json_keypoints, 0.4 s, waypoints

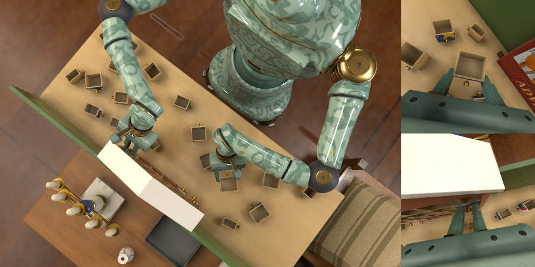R 656 -130 222, 57 0 -82, -1 -100 0, 18. L 535 169 97, 40 40 -82, 71 -71 0, 59. Base. Camera 569 84 1335, -8 -6 -100, -62 79 0
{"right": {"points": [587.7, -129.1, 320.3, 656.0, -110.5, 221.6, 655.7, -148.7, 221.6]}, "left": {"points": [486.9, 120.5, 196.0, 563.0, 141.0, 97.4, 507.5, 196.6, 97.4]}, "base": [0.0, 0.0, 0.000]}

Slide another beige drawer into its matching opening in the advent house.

{"right": {"points": [554.9, -140.6, 315.0, 623.2, -105.0, 216.2, 622.7, -177.2, 216.2]}, "left": {"points": [488.9, 105.5, 250.7, 564.5, 116.5, 152.0, 525.0, 172.8, 151.9]}, "base": [0.2, 0.0, 0.000]}
